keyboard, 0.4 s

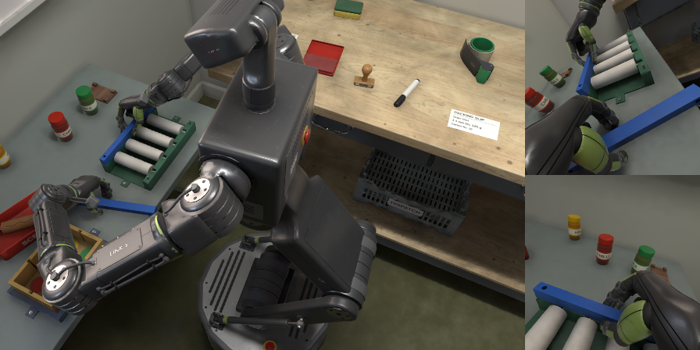R -411 1089 948, -28 89 -35, -88 -10 45, 15, tips 15 28 125, 24 59 125, 6 58 125, -10 40 66, -21 39 60. L -454 1130 710, 14 99 5, -16 7 -98, 41, tips 15 -19 125, 24 -75 126, 6 -75 126, -10 -40 66, -22 -39 59. Base. Camera 1147, 0 81 58, 100 0 0

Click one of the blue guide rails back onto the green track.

R> d1 f2 s1 x15 thumb 4 31 -16 index -2 -16 -7 middle -1 -15 -9 ring 0 0 -5 little 0 0 -3 L> x1 thumb -1 0 -1
